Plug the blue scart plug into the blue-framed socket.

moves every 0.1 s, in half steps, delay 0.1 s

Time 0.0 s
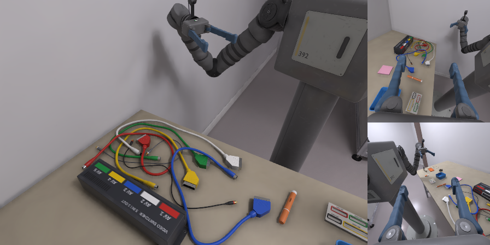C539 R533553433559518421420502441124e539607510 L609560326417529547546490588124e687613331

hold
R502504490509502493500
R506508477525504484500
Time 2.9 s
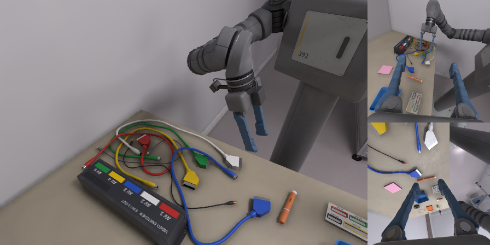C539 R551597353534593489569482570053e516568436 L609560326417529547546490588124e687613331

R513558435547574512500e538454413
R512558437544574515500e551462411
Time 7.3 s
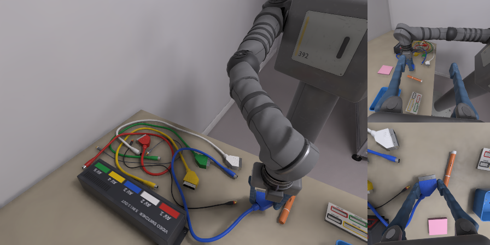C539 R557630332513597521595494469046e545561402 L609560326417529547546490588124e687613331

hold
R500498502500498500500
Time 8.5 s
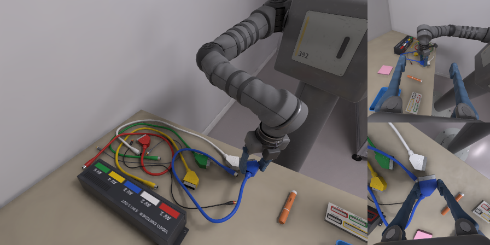C539 R552626365496598518597500525046e519561426 L609560326417529547546490588124e687613332

R465494604501454506500
R461492601501454508500
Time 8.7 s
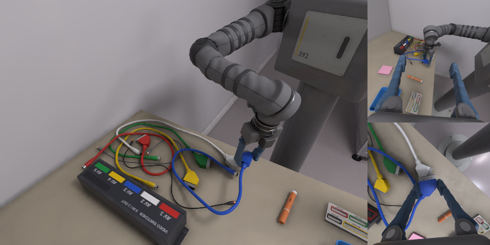C539 R549625372492598517594501535046e514559433 L609560326417529547546490588124e687613332

R458492597501454508500
R453494592501454508500
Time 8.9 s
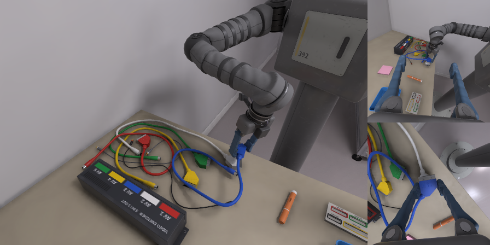C539 R546625380487598515588504548046e510556441 L609560326417529547546490588124e687613332

R448494583501454508500
R443494574500454510500
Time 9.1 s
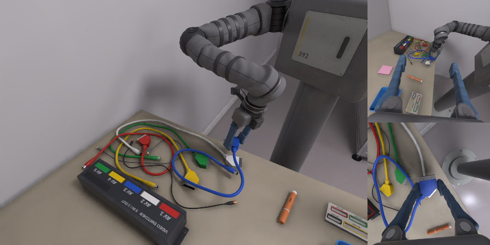C539 R541624387483598513580506560046e506553448 L609560326417529547546490588124e687613332

R437494563500454510500
R432494556500454510500
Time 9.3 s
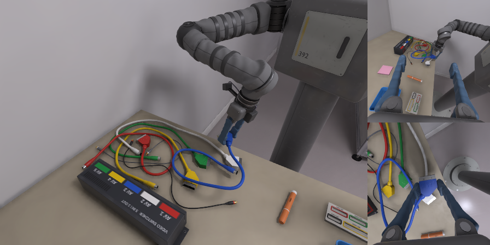C539 R534624394477597509568509573046e504550455 L609560326417529547546490588124e687613332

R424496544502454511500
R418496533502454511500
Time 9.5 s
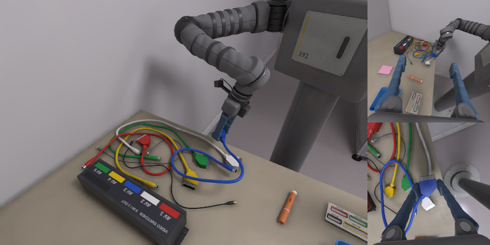C539 R530624398474596507560510580046e502547462 L609560326417529547546490588124e687613332

R409496522505454509500
R405496511503454509500
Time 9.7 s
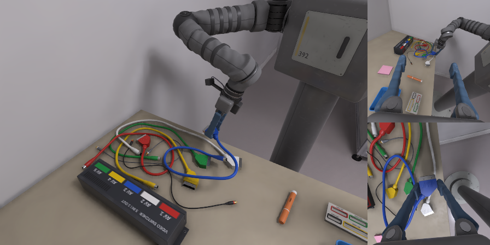C539 R520623400470595504544511589046e501544468 L609560326417529547546490588124e687613332

R396498501503454509500
R392498493503454509500
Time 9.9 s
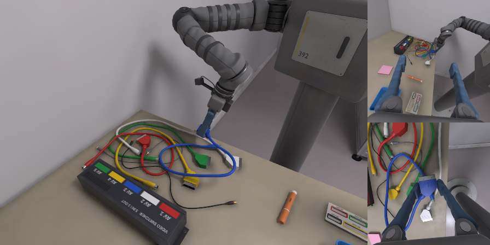C539 R511623400468595500531511594046e500542473 L609560326417529547546490588124e687613332

R387498484505454507500
R384498475505454507500
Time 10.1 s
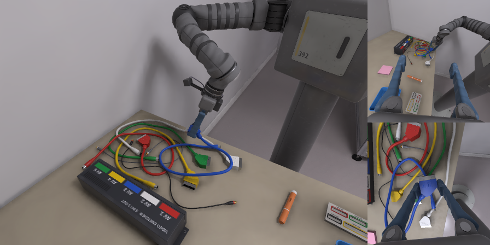C539 R504623399466594498521510597046e500541477 L609560326417529547546490588124e687613331

R386498465505454505500
R389500460505454505500
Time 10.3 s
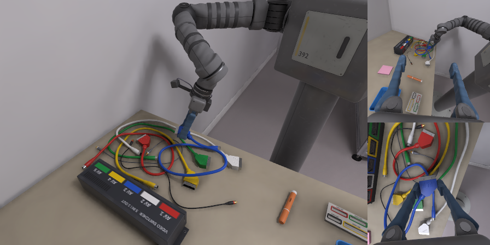C539 R491623395466594494503507600046e500540478 L609560326417529547546490588124e687613331

R394500452505452505500
R399502449506452503500
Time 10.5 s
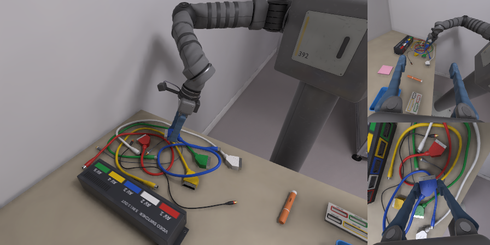C539 R482623391466594491489505599046e500540477 L609560326417529547546490588124e687613331

R410504445506454501500
R418508442506454501500
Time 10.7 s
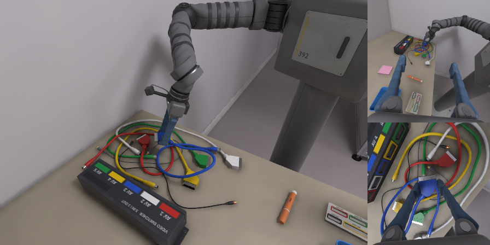C539 R476623387467594489478503598046e500540475 L609560326417529547546490588124e687613331

R435510439506454499500
R447512439508452499500
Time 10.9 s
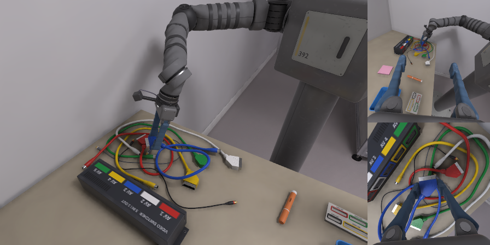C539 R470624382470594487465501594046e500541470 L609560326417529547546490588124e687613331

R463514439506454499500
R477516440506454499500
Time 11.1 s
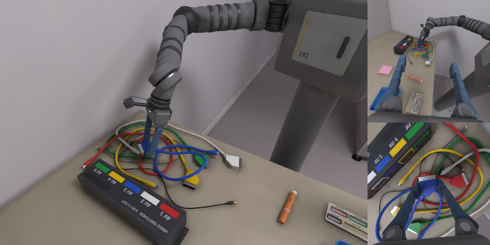C539 R466626375473595485449499586046e501542465 L609560326417529547546490588124e687613331

R491518444507454497500
R502520450507452497500
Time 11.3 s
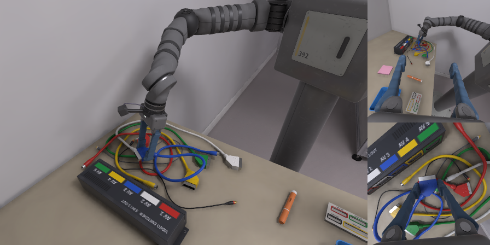C539 R465627371475596484440498580046e502544460 L609560326417529547546490588124e687613331

R515522458505452495500
R526524462505454495500
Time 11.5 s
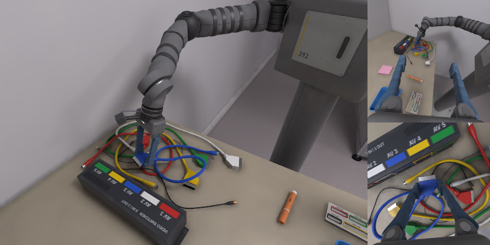C539 R466629368479596483429497571046e503545456 L609560326417529547546490588124e687613331

R533528459505462493500
R536528453505470493500
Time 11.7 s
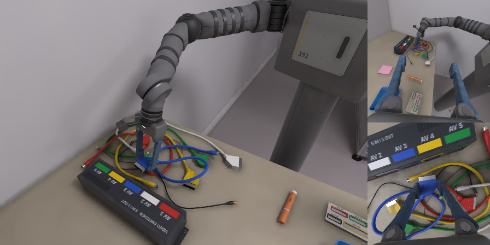C539 R469631364483597482421498561046e504546453 L609560326417529547546490588124e687613331

R520522453503482494500
R501510458
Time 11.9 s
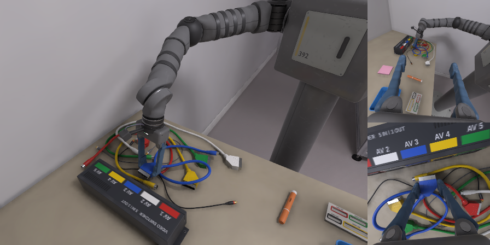C539 R472634360487598482417499555046e505548448 L609560326417529547546490588124e687613331

R491504470
R490500484
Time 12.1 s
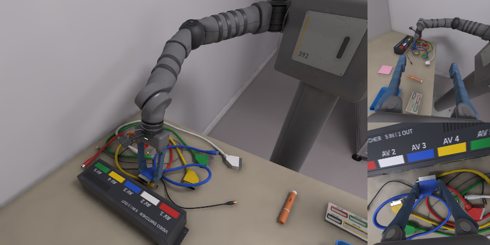C539 R471634356488598482416499555046e507549444 L609560326417529547546490588124e687613331

R495500493
hold
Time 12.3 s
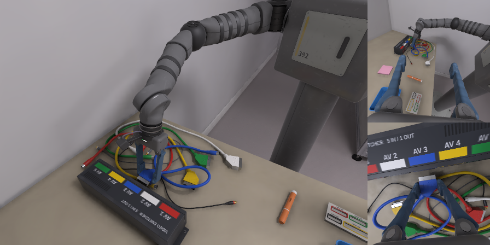C539 R470634356487598482416499555046e507549443 L609560326417529547546490588124e687613331

hold
hold
R497500493500498500500
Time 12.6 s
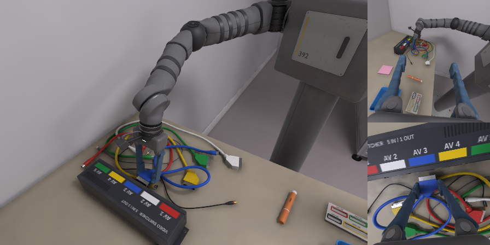C539 R470634356487598482416499555046e507549443 L609560326417529547546490588124e687613331

R494498485500496502500
R493498483
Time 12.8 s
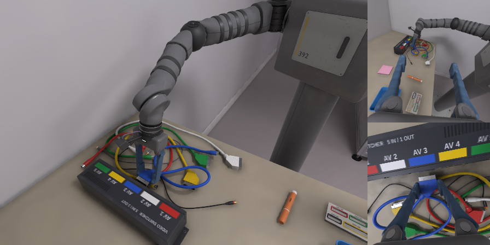C539 R470634355487598482416499554046e508550442 L609560326417529547546490588124e687613331

R492498485
R494500489
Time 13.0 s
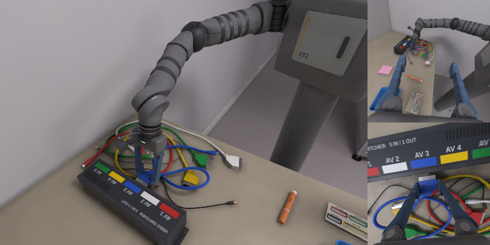C539 R469634354487597482415499553046e509550440 L609560326417529547546490588124e687613331

R493500491
R495500491
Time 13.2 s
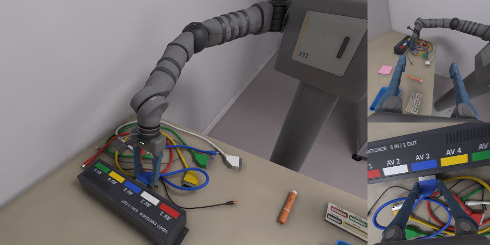C539 R469634353487597482415499553046e509550439 L609560326417529547546490588124e687613331

R493500493
R493500491
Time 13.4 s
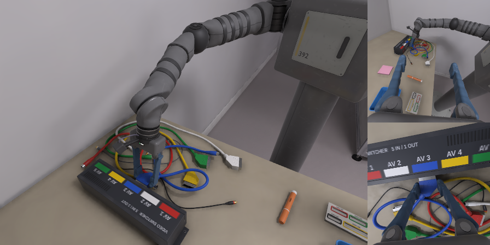C539 R469634352487597482415499553046e510550438 L609560326417529547546490588124e687613331

R491500491
hold
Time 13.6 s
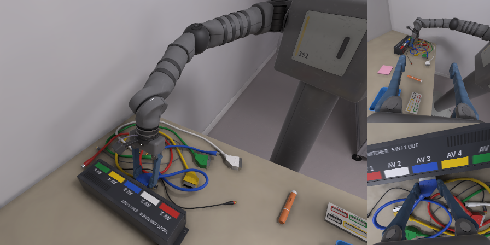C539 R468634352487598482415499553046e510550437 L609560326417529547546490588124e687613331

hold
hold
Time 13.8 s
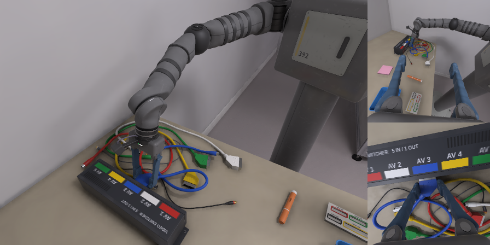C539 R468634352487598482415499553046e511550437 L609560326417529547546490588124e687613331

R491500491
R490500486
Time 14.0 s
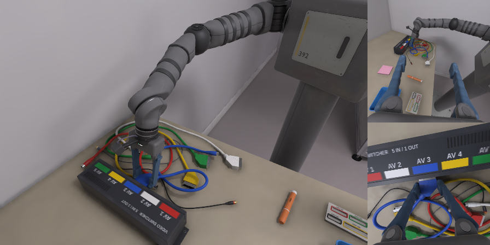C539 R468634352487598482415499553046e511550437 L609560326417529547546490588124e687613331

R489500482
R487500482
